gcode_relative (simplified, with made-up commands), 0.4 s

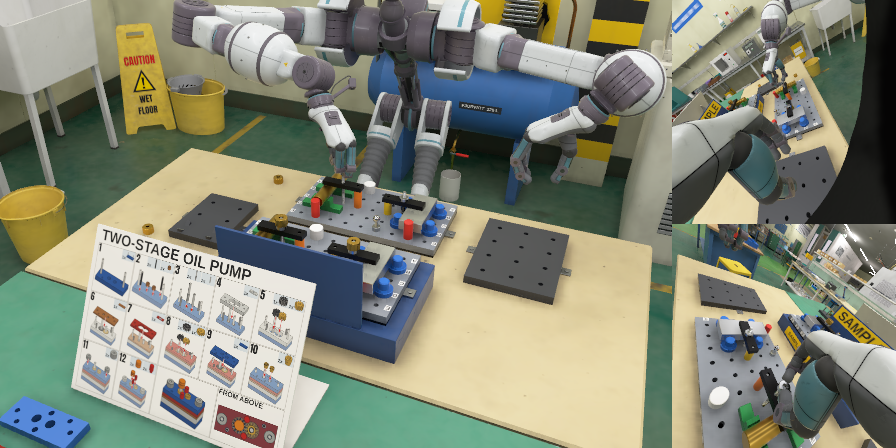R 714 38 109, 2 5 -100, 77 64 5, 6, tips 24 39 133, 27 73 136, 9 56 79. L 716 501 197, -1 1 -100, -17 99 1, 40, tips 21 -28 153, 33 -88 155, 9 -88 155. Base. Camera 2013 506 877, -78 -29 -55, -35 94 -1

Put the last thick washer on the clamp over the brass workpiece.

T1 G91 G1 X-0.3 Y0.2 Z-13.6 A0.0 B0.0 C0.0 S0.0
T2 G91 G1 X0.0 Y0.0 Z0.0 A0.0 B0.0 C0.0 S40.2
